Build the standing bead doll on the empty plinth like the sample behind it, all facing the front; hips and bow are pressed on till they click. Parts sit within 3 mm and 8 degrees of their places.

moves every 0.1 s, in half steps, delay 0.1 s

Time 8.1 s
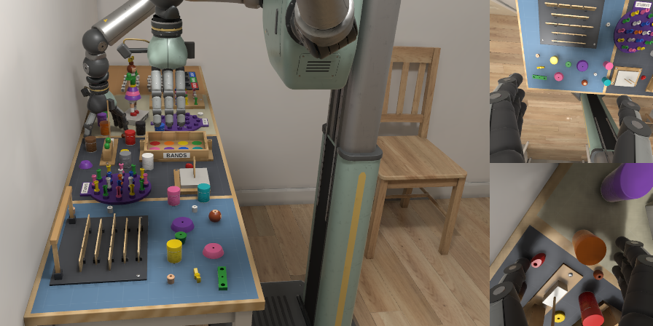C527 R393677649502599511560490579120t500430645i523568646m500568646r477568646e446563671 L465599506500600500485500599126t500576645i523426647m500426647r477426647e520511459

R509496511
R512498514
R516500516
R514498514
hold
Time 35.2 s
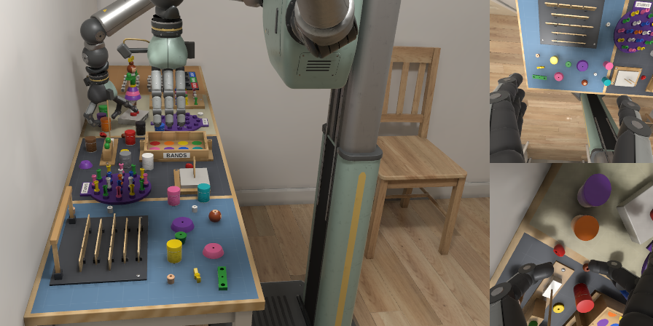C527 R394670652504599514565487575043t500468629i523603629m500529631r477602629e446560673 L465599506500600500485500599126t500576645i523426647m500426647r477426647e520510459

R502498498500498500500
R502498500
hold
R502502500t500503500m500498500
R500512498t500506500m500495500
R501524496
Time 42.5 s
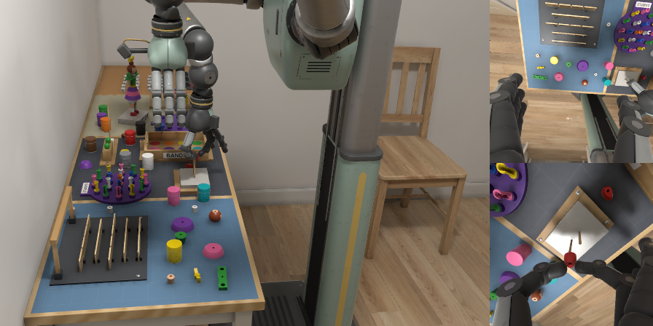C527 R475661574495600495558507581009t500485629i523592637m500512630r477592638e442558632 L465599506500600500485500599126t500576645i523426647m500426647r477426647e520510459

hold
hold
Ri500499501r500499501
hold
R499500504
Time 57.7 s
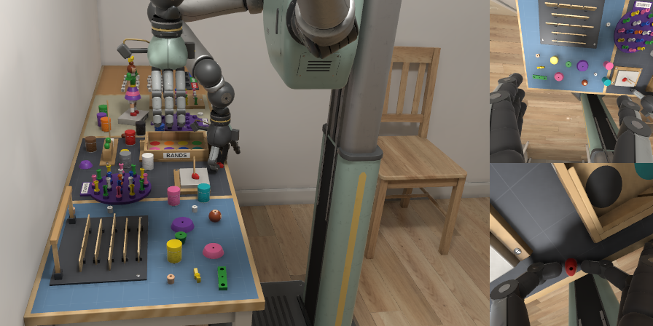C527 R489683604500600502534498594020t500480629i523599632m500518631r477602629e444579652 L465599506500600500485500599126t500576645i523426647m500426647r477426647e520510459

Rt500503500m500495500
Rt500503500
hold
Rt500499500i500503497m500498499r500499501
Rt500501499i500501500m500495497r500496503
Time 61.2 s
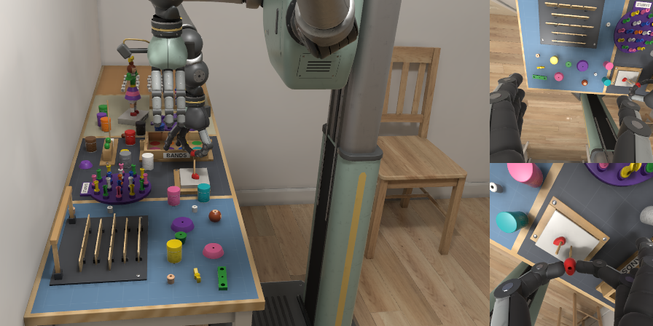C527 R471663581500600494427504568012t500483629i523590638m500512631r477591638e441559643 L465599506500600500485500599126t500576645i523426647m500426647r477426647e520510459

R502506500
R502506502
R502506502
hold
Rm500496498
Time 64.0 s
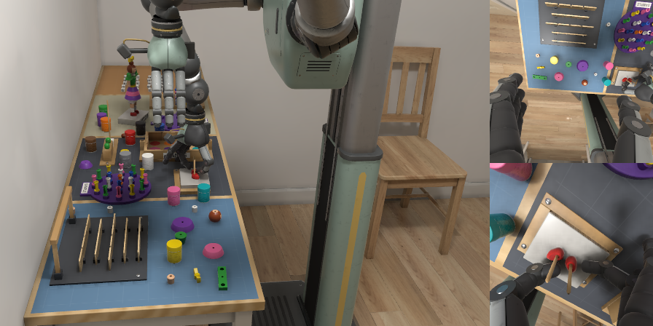C527 R471673581500600494427504568034t500473628i523599632m500525630r477595636e442566642 L465599506500600500485500599126t500576645i523426647m500426647r477426647e520510459

R502440500t500493501i500503497r500504497
R502430500500506500500t500496501r500504496
R504442501502522500500r500504496
R508462497504540499500i500501499
R513480496506556499500r500507494
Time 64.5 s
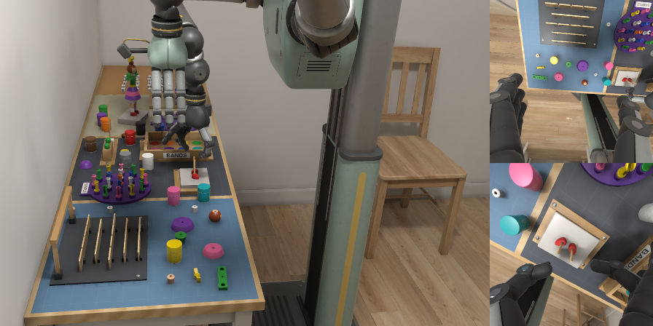C527 R472658580500600495439504579049t500466629i523602629m500532631r477597634e441556642 L465599506500600500485500599126t500576645i523426647m500426647r477426647e520510459

R511494493506566499500t500501500
R511510493505562497500
R511524495504550499500r500502498e499510480
R508544501502532498500e503516478
R504560501500516500500
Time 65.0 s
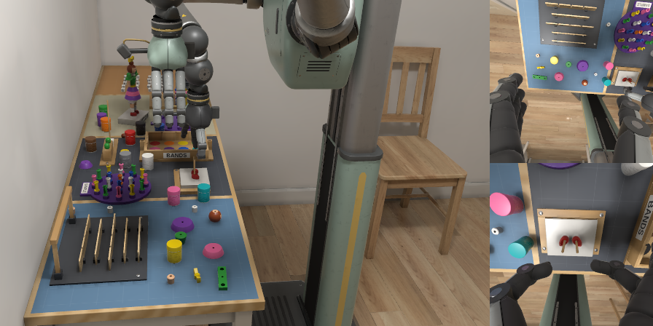C527 R474661578500600500482500598048t500466629i523602629m500532631r477603629e442560635 L465599506500600500485500599126t500576645i523426647m500426647r477426647e520510459

R504556503
R504540503
R502522502
hold
hold
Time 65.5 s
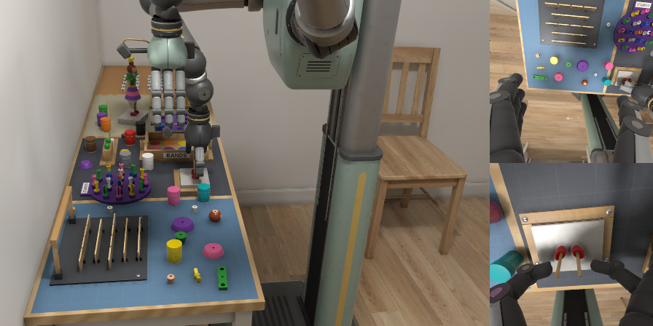C527 R475673578500600500486501599048t500466629i523602629m500532631r477603629e442567634 L465599506500600500485500599126t500576645i523426647m500426647r477426647e520510459

hold
R502508500
R500516500
R500518502
R501514504
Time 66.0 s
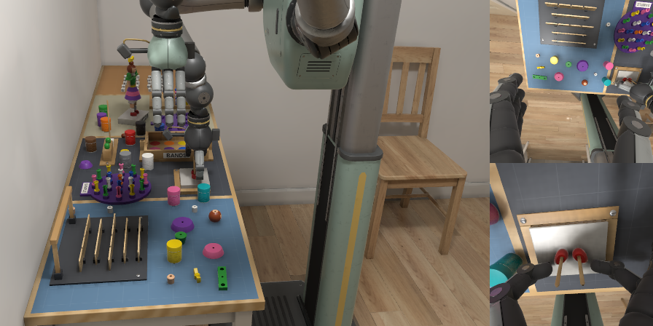C527 R475676578500600499486501599048t500466629i523602629m500532631r477603629e442569634 L465599506500600500485500599126t500576645i523426647m500426647r477426647e520510459

R505506509
R508500513
R508500513
R507500511
hold
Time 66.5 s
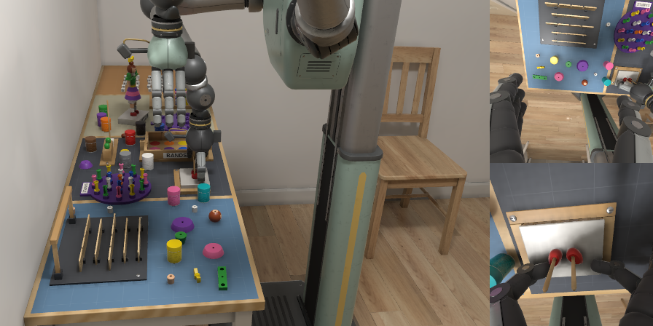C527 R476677581500600499486501599048t500466629i523602629m500532631r477603629e442570635 L465599506500600500485500599126t500576645i523426647m500426647r477426647e520510459

R503498505
hold
hold
R497500495
R493498489
R497486492
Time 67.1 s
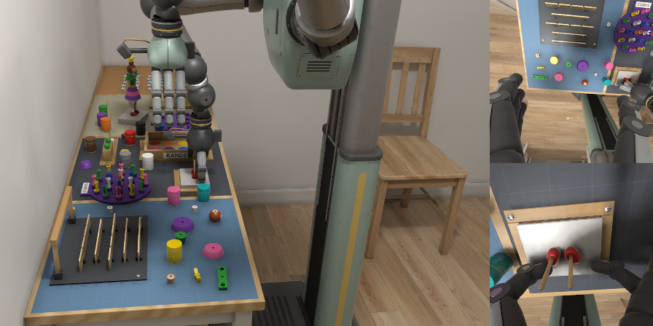C527 R475677580500600499486501599048t500466629i523602629m500532631r477603629e442570635 L465599506500600500485500599126t500576645i523426647m500426647r477426647e520510459

R500478498
R502480502
R500488502
R488494496
R481500493
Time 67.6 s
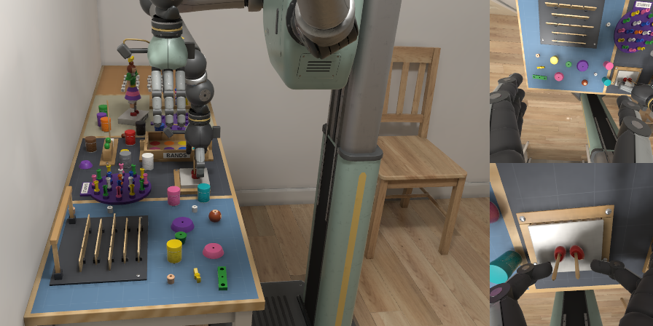C527 R475673579500600499486501599048t500466629i523602629m500532631r477603629e442567635 L465599506500600500485500599126t500576645i523426647m500426647r477426647e520510459

R487508494
R496516499
R502516502
R502512502
R502506502
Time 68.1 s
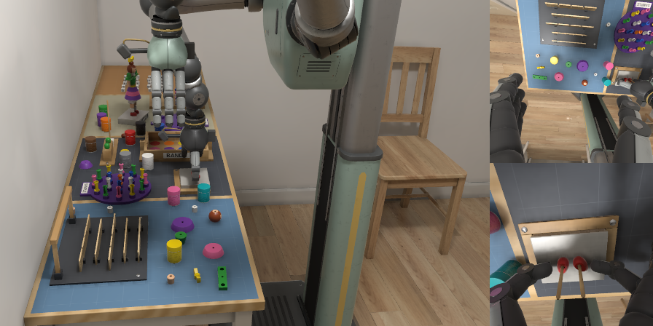C527 R472676578500600500486501599048t500466629i523602629m500532631r477603629e442569635 L465599506500600500485500599126t500576645i523426647m500426647r477426647e520510459

hold
R506500499
R508498497
R510498499
R510498501
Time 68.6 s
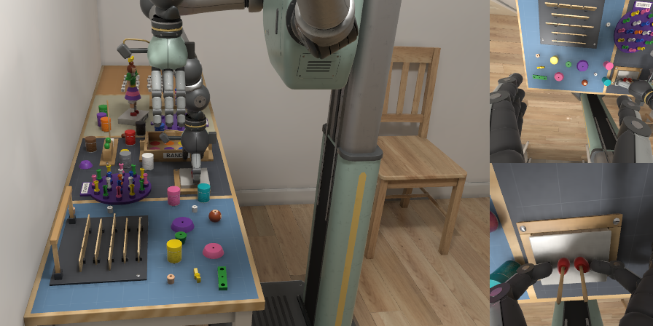C527 R473677577500600499486501599048t500466629i523602629m500532631r477603629e442569634 L465599506500600500485500599126t500576645i523426647m500426647r477426647e520510459

R510500501
R510498501
R510498499502498500500
R512498498
R513500496500500500500
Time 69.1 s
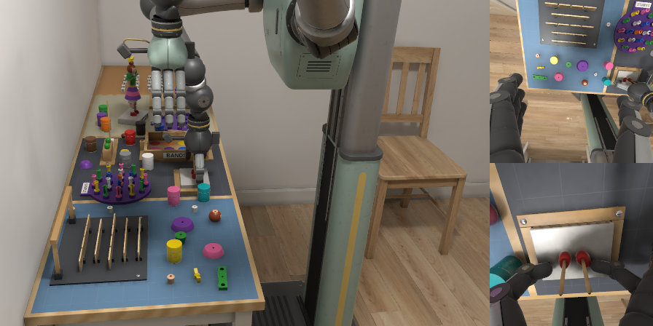C527 R476677577500600500485500599048t500466629i523602629m500532631r477603629e443570631 L465599506500600500485500599126t500576645i523426647m500426647r477426647e520510459

R509500495
R505498497
R504498499
hold
R499500504
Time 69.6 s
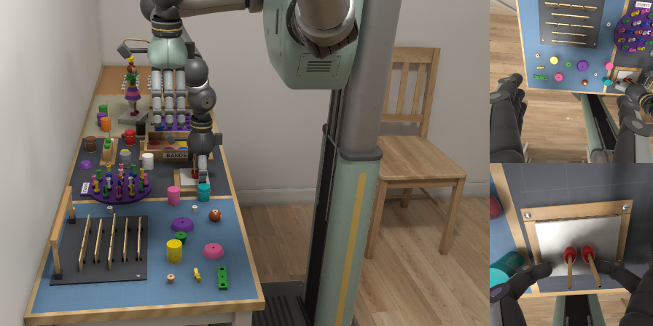C527 R477677575500600500486500599048t500466629i523602629m500532631r477603629e443570630 L465599506500600500485500599126t500576645i523426647m500426647r477426647e520510459

R492498513
R487498520
R490498517
hold
hold
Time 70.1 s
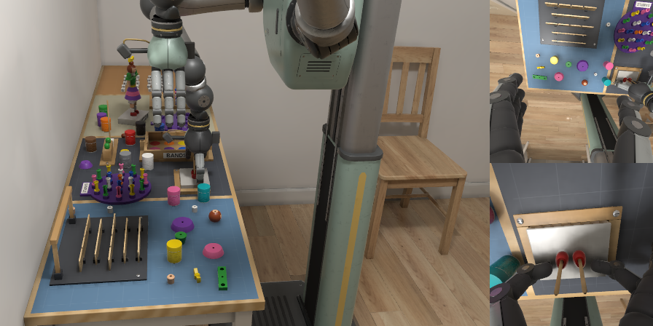C527 R474677578500600500486500599048t500466629i523602629m500532631r477603629e442570634 L465599506500600500485500599126t500576645i523426647m500426647r477426647e520510459

hold
R507500493
R512502487500500502500
R512500487
R509498491
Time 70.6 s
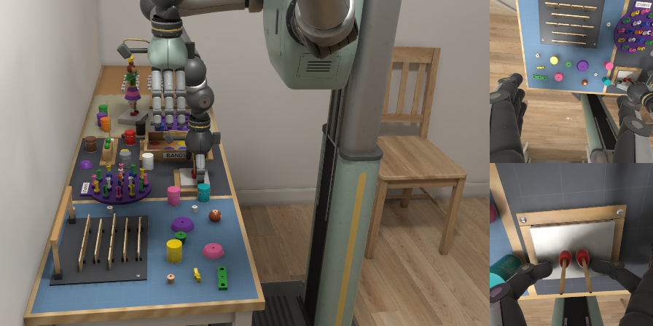C527 R476677576500600500486500599048t500467629i523602629m500532631r477603629e443570630 L465599506500600500485500599126t500576645i523426647m500426647r477426647e520510459

R506498497
R504500499
hold
R500498502
R495498509t500499500
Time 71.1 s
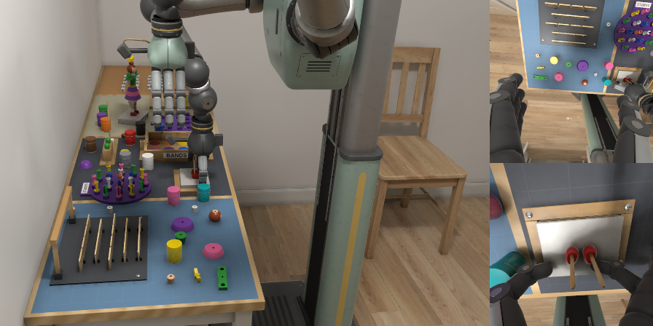C527 R477677575499600500486500599048t500467629i523602629m500532631r477603629e443571629 L465599506500600500485500599126t500576645i523426647m500426647r477426647e520510459

R491498519
R495500525
R500500526
R503498521
R504498513
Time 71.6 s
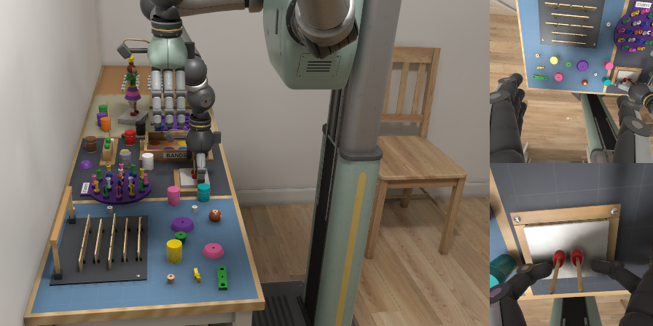C527 R475677580499600500486500599048t500466629i523602629m500532631r477603629e442570635 L465599506500600500485500599126t500576645i523426647m500426647r477426647e520510459

R505500509
hold
hold
R502498500
R497498490
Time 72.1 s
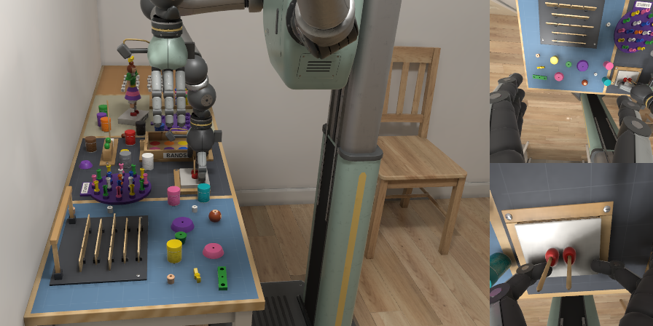C527 R476677581499600500486500599048t500466629i523602629m500532631r477603629e442570635 L465599506500600500485500599126t500576645i523426647m500426647r477426647e520510459

R493498481
R496498485
hold
hold
hold
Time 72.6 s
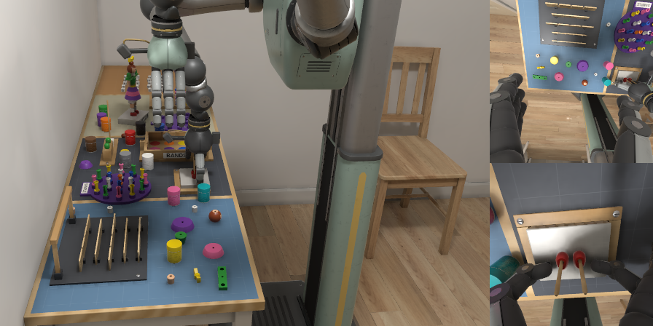C527 R475677578499600500486500599048t500466629i523602629m500532631r477603629e443570633 L465599505500600500485500599126t500576645i523426647m500426647r477426647e520510459

R502500512498502500500
R505500521
R505498521
R504498517
R503498510
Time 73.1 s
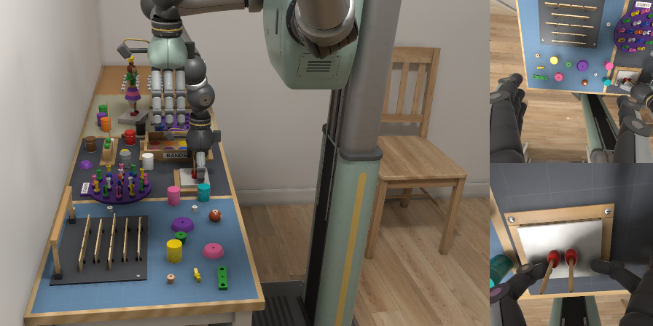C527 R475677582500600499486501599048t500466629i523602629m500532631r477603629e442570637 L465599506500600500485500599126t500576645i523426647m500426647r477426647e520510459

R503500506
hold
R502500500
R497498492t500501500e499492490
R496498481
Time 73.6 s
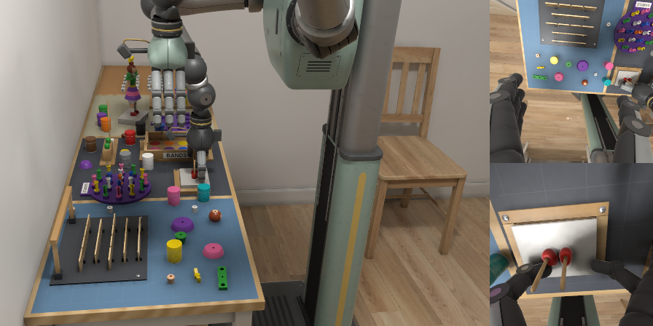C527 R476677582500600499486501599049t500466629i523602629m500532631r477603629e442570636 L465599506500600500485500599126t500576645i523426647m500426647r477426647e520510459

R502498474
R507498475
R509500481
R510500489
R507498495
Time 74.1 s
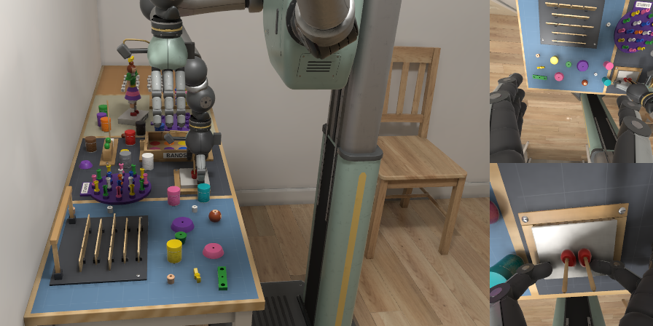C527 R476677576500600500486500599048t500466629i523602629m500532631r477603629e443570630 L465599505500600500485500599126t500576645i523426647m500426647r477426647e520510459

hold
R502498500
R499498504
R494500515
R487500524
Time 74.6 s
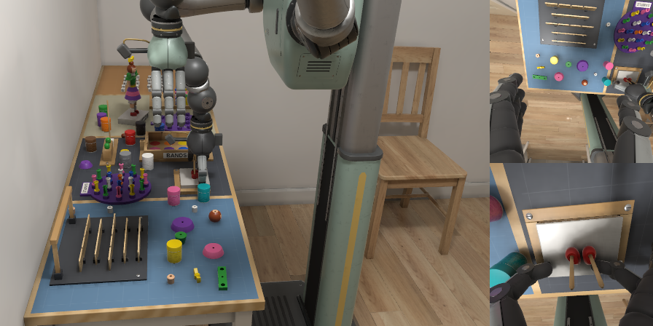C527 R476677575500600499486500599048t500467629i523602629m500532631r477603629e443570631 L465599506500600500485500599126t500576645i523426647m500426647r477426647e520510459

R489498519
hold
hold
hold
hold
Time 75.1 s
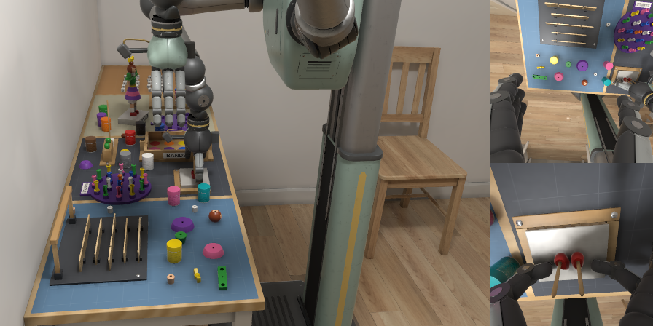C527 R474677578500600499486501599048t500467629i523602629m500532631r477603629e442569634 L465599506500600500485500599126t500576645i523426647m500426647r477426647e520510459

R507500493
R514500486500498500500
R514498486
R510498489
R505498493
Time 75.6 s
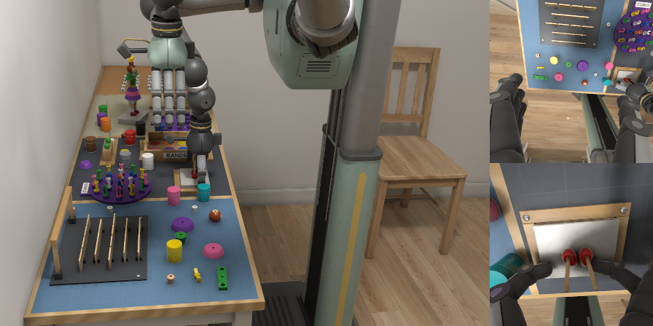C527 R476677575500600500486500599048t500467629i523602629m500532631r477603629e443570630 L465599506500600500485500599126t500576645i523426647m500426647r477426647e520510459

hold
hold
R501500504
R496500512
R491498521
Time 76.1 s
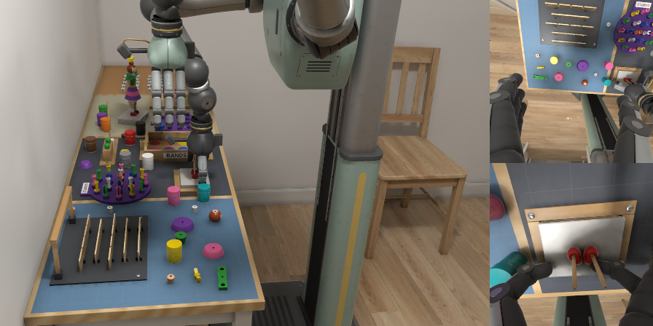C527 R477677575500600500486500599048t500467629i523602629m500532631r477603629e443570630 L465599506500600500485500599126t500576645i523426647m500426647r477426647e520510459

R489498523
R489500519
R492500513
R494498511
R497498506
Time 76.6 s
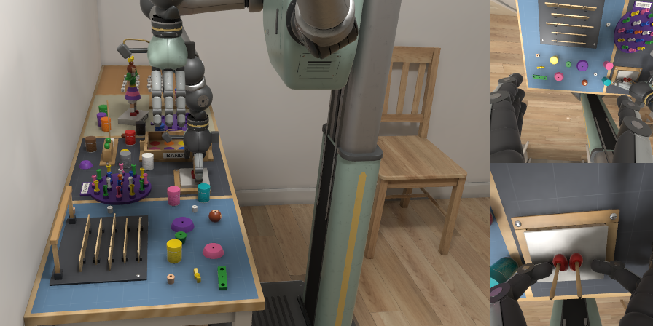C527 R473677580500600500486500599048t500467629i523602629m500532631r477603629e442569635 L465599506500600500485500599126t500576645i523426647m500426647r477426647e520510459

hold
R498500502
R496498501
R494498501
R494498501
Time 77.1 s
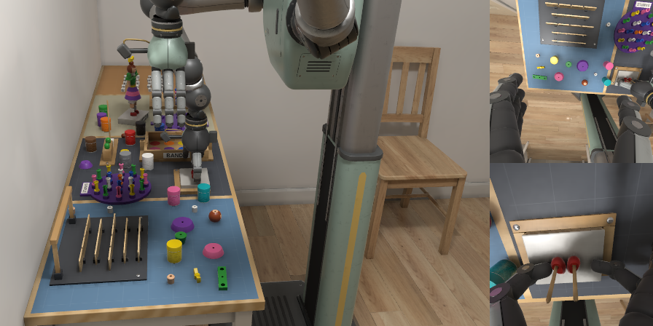C527 R472677579500600500486500599048t500466629i523602629m500532631r477603629e442569636 L465599506500600500485500599126t500576645i523426647m500426647r477426647e520510459

R496500501t500499500
hold
R502500498
R505498495
R515498496
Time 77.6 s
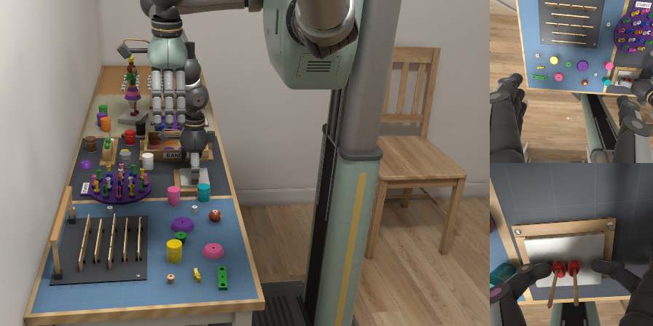C527 R472677579500600500486500599049t500466629i523602629m500532631r477603629e442569635 L465599506500600500485500599126t500576645i523426647m500426647r477426647e520510459

R522498499t500501500
R518498500
hold
hold
hold
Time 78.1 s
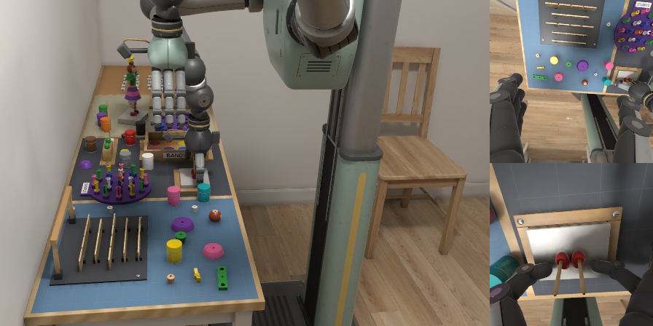C527 R475677578500600500486500599048t500466629i523602629m500532631r477603629e443570633 L465599506500600500485500599126t500576645i523426647m500426647r477426647e520510459

R497500506
R495500507
R495498509
R495498509502500498500
hold
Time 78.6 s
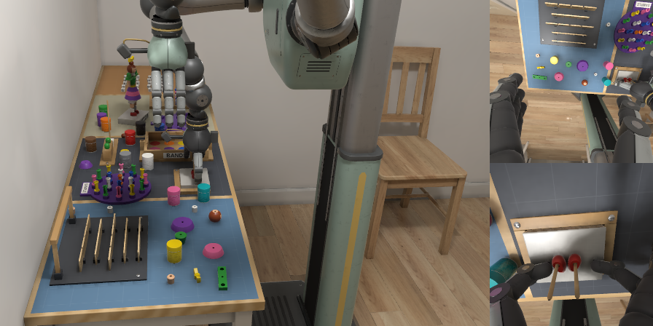C527 R473677580500600500486500599048t500466629i523602629m500532631r477603629e442569635 L465599506500600500485500599126t500576645i523426647m500426647r477426647e520510459

R499500504500502500500
R497500504
R495500503t500499500
R494498501
R494498501
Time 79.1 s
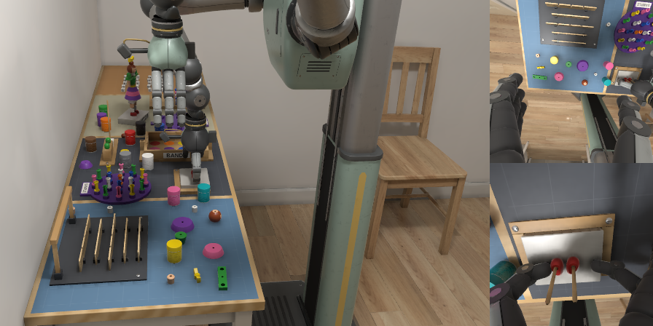C527 R472677580500600500486500599049t500465629i523602629m500532631r477603629e442569636 L465599506500600500485500599126t500576645i523426647m500426647r477426647e520510459

Rt500501500
hold
R500500498
R503500494t500502499
R511498495
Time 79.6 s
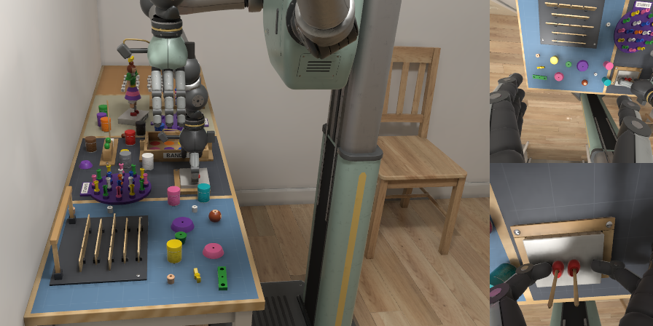C527 R471677579500600500486500599049t500466629i523602629m500532631r477603629e442569635 L465599506500600500485500599126t500576645i523426647m500426647r477426647e520510459

R517498496
R515498494
R509500493t500499500
R501500494
R499498494
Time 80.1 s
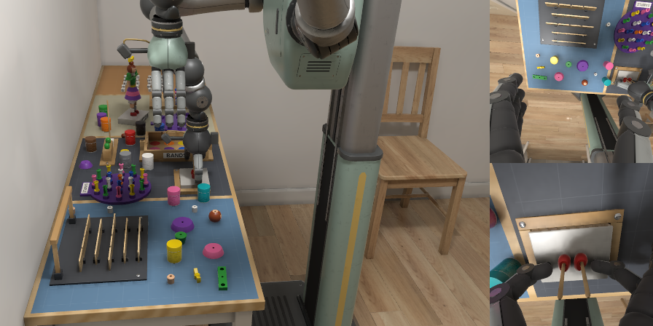C527 R474677577500600500487500599048t500466629i523602629m500532631r477603629e443570632 L465599506500600500485500599126t500576645i523426647m500426647r477426647e520510459

R499498496
hold
R498500502
R496498501
R494498501
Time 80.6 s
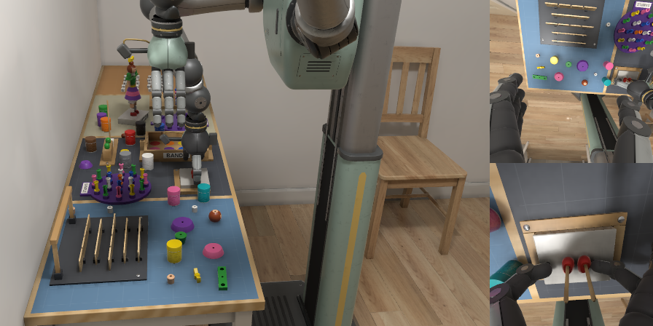C527 R473677576500600500486500599049t500466629i523602629m500532631r477603629e443570632 L465599506500600500485500599126t500576645i523426647m500426647r477426647e520510459

hold
R498500502
hold
R501498506
R503498510
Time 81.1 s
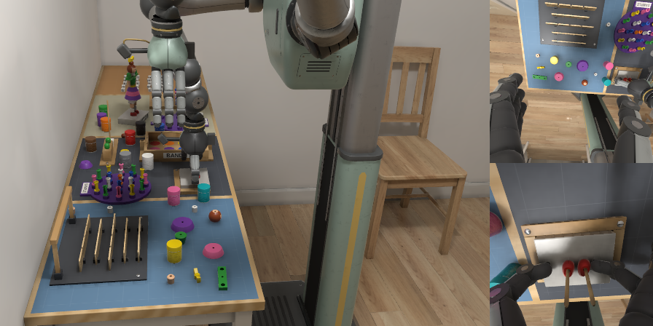C527 R472677576500600500486500599049t500466629i523602629m500532631r477603629e443570633 L465599506500600500485500599126t500576645i523426647m500426647r477426647e520510459

R510498514
R518498513
R515500508
hold
R504498503
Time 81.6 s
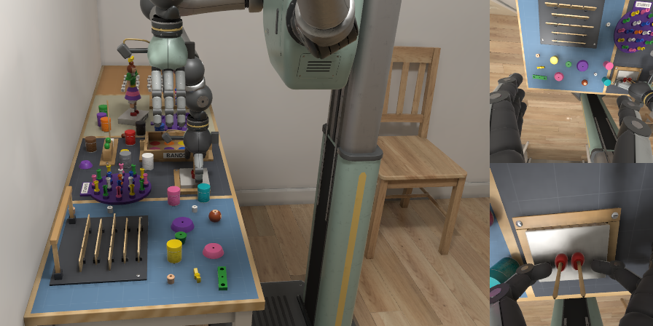C527 R474677578500600500486500599049t500466629i523602629m500532631r477603629e443570634 L465599506500600500485500599126t500576645i523426647m500426647r477426647e520510459

R502498502
hold
R500498498498498502500
R501498492
R499498490
R497498492
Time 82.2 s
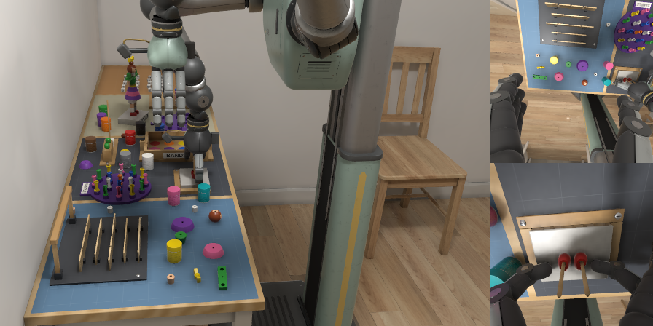C527 R474677576500600499486500599049t500466629i523602629m500532631r477603629e443570633 L465599506500600500485500599126t500576645i523426647m500426647r477426647e520510459

R499498496
hold
R498500502
R496500501
R494498501m500499500
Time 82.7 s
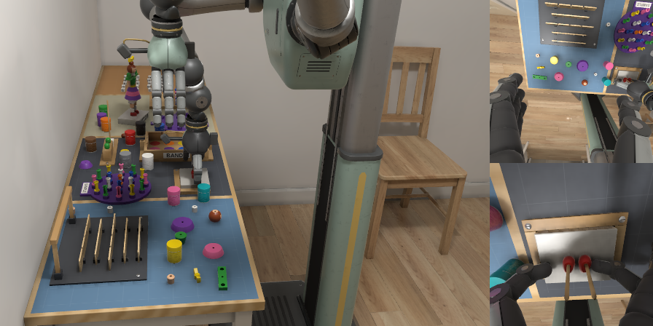C527 R473677576500600500486500599049t500466629i523602629m500533631r477603629e443570632 L465599506500600500485500599126t500576645i523426647m500426647r477426647e520510459

R494498501
hold
hold
R501498504
R501498508m500499499
R508500513
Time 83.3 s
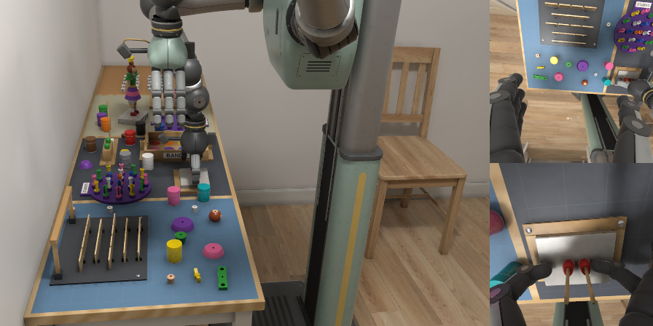C527 R472677576500600499486500599048t500466629i523602629m500532631r477603629e443569633 L465599506500600500485500599126t500576645i523426647m500426647r477426647e520510459

R516500516
R518498519
R516498518m500501500
R510500515
R506500513
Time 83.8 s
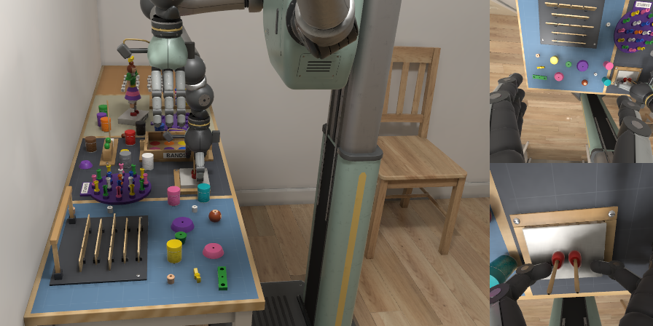C527 R475677580499600499486501599048t500466629i523602629m500532630r477603629e442570636 L465599506500600500485500599126t500576645i523426647m500426647r477426647e520510459

R505498509
R503498506
hold
R500500500
R495500489
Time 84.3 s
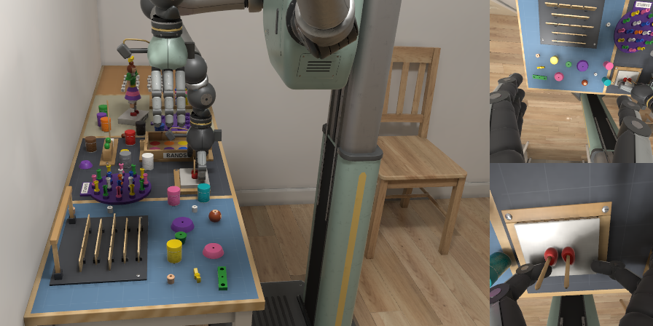C527 R476677581500600499486500599049t500466629i523602629m500532630r477603629e442570636 L465599506500600500485500599126t500576645i523426647m500426647r477426647e520510459

R493498481e500490482
R496498485e500490484
Re501500496
hold
hold
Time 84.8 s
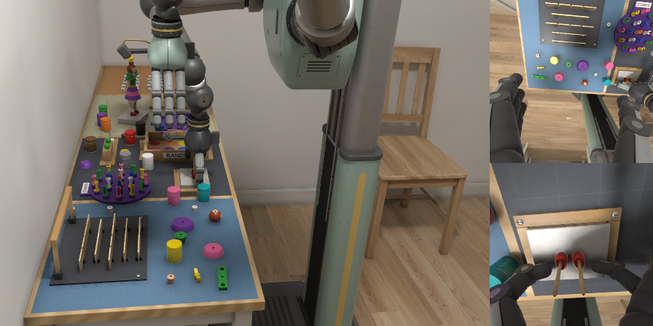C527 R474677578500600500486500599049t500466629i523602629m500532630r477603629e442569634 L465599505500600500485500599126t500576645i523426647m500426647r477426647e520510459

hold
hold
R505498509
R506500517502500500500
R505500519
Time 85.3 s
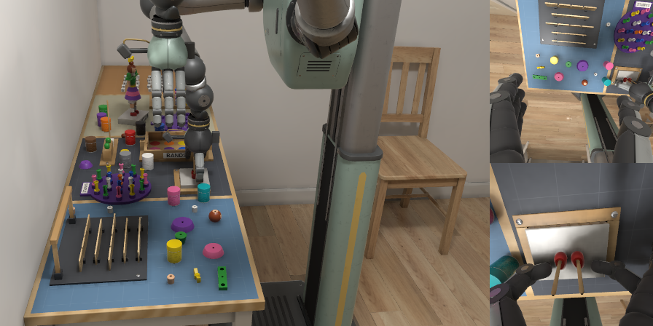C527 R475677580500600500486500599049t500466629i523602629m500532630r477603629e442569634 L465599505500600500485500599126t500576645i523426647m500426647r477426647e520510459

R506498515
R505498511
hold
hold
hold
